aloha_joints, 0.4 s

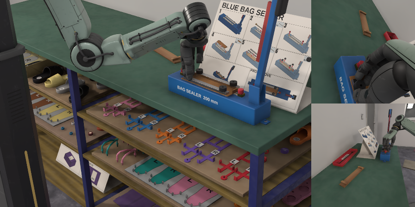R joints 46 12 102 40 -110 -78, 458 -221 90, -1 0 -100, 69 73 0, 18, tips 19 37 149, 31 75 151, 8 74 150, -13 49 79. Torso joints 716. Base. Camera -674 -1318 795, 59 66 -46, 73 -68 -5
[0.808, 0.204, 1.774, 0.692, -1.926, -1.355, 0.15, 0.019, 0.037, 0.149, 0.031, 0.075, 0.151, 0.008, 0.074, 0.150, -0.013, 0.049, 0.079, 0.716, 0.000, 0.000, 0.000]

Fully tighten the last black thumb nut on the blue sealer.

[0.808, 0.072, 1.940, 0.592, -1.702, -0.984, 0.00, 0.024, 0.070, 0.136, 0.028, 0.054, 0.144, 0.007, 0.059, 0.144, -0.013, 0.049, 0.074, 0.715, 0.000, 0.000, -0.001]
